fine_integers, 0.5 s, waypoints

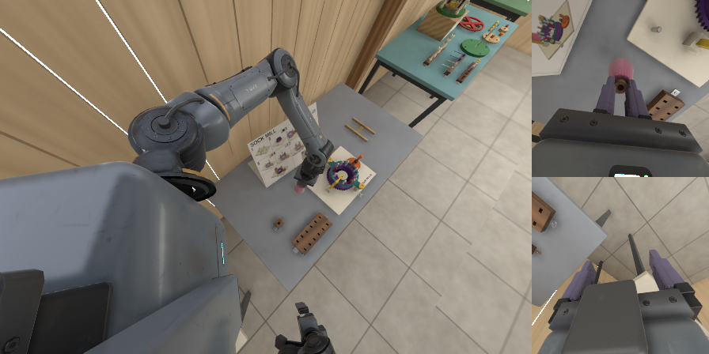R 254 -197 220, 0 0 -100, 0 -100 0, 94. L 396 316 130, -1 0 -100, 80 -60 0, 21. Base. Head 80 68. Camera 170 56 953, 6 37 -93, 98 -17 0
25372,-19665,22003,-31413,3,-4,9400,39618,31646,12985,-28117,-13967,72,2064,0,0,0,13967,11883

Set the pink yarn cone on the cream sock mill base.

25374,-19669,22007,-31414,0,0,9400,48750,35218,15044,-29947,-9416,-50,1577,5,-15,-1,13955,11883
